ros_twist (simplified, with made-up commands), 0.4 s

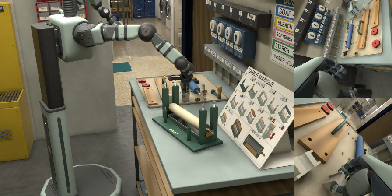R 504 -424 906, 1 0 -100, 56 83 0, 24, tips 14 21 104, 18 58 105, 3 57 105, -11 56 102. L 452 200 1110, 22 9 -97, -57 82 -5, 40, tips 12 -13 104, 18 -66 106, 4 -65 105, -11 -66 102. Base. Camera -529 -1874 1605, 45 81 -38, 87 -50 -3

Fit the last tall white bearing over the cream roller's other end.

right_twist: {linear: {x: -0.011, y: 0.007, z: 0.163}, angular: {x: 0.00, y: 0.00, z: 0.05}}
right_gripper: {position: 0.009}
right_thumb: {thumb_x: 0.000, thumb_y: 0.003, thumb_z: 0.000}
right_index: {index_x: 0.000, index_y: 0.000, index_z: 0.000}
right_middle: {middle_x: 0.000, middle_y: -0.003, middle_z: 0.000}
right_ring: {ring_x: 0.000, ring_y: 0.000, ring_z: 0.000}
left_twist: {linear: {x: 0.000, y: 0.000, z: 0.000}, angular: {x: 0.00, y: 0.00, z: 0.00}}
left_gripper: {position: 0.040}
left_thumb: {thumb_x: 0.000, thumb_y: 0.000, thumb_z: 0.000}
left_index: {index_x: 0.000, index_y: 0.000, index_z: 0.000}
left_middle: {middle_x: 0.000, middle_y: 0.000, middle_z: 0.000}
left_ring: {ring_x: 0.000, ring_y: 0.000, ring_z: 0.000}
cmd_vel: {linear: {x: 0.000, y: 0.000}, angular: {z: 0.000}}
